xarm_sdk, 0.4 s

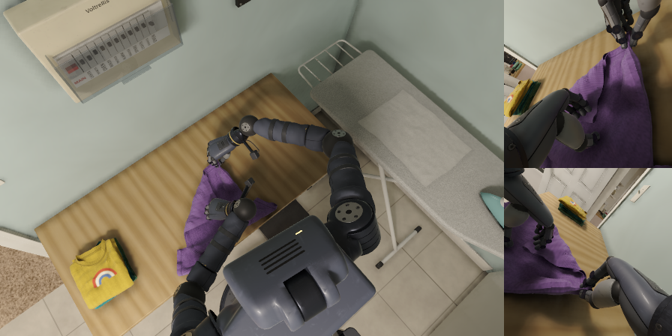R 566 -144 67, 5 20 -98, 25 95 21, 0, tips 17 37 125, 22 50 126, 8 50 127, -13 46 122, -27 49 110. L 413 -53 22, -2 -2 -100, -84 -55 3, 42, tips 15 -18 124, 21 -75 125, 4 -75 125, -13 -76 122, -28 -78 110. Base. Camera 81 70 1266, 30 -24 -92, -62 -78 0
right.set_servo_cartesian([565.5, -143.9, 67.3, 167.9, 0.0, 165.2])
right.set_gripper_position(0)
right.move_thumb(16.7, 37.3, 125.1)
right.move_index(22.3, 49.8, 125.6)
right.move_middle(8.5, 49.7, 126.9)
right.move_ring(-12.8, 46.5, 122.0)
right.move_little(-27.1, 49.3, 109.6)
left.set_servo_cartesian([413.4, -52.7, 21.8, 178.4, -0.4, -56.7])
left.set_gripper_position(371)
left.move_thumb(14.9, -18.3, 124.2)
left.move_index(20.9, -75.1, 125.1)
left.move_middle(3.6, -75.3, 125.4)
left.move_ring(-12.9, -76.1, 121.5)
left.move_little(-27.9, -78.3, 109.7)
base.move(0.0, 0.0, 0.0)

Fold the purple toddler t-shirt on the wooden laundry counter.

right.set_servo_cartesian([565.5, -143.8, 67.4, 167.9, -0.1, 165.2])
right.move_thumb(19.2, 73.2, 107.1)
right.move_index(18.2, 29.5, 115.7)
right.move_middle(4.7, 37.5, 120.0)
right.move_ring(-12.7, 47.3, 122.0)
right.move_little(-27.5, 49.7, 109.6)
left.set_servo_cartesian([417.5, -50.2, 20.1, 178.4, -0.4, -56.7])
left.set_gripper_position(272)
left.move_thumb(14.9, -24.4, 124.2)
left.move_index(20.9, -69.2, 125.1)
left.move_middle(3.6, -68.1, 125.5)
left.move_ring(-12.9, -68.8, 121.5)
left.move_little(-27.9, -73.8, 109.7)
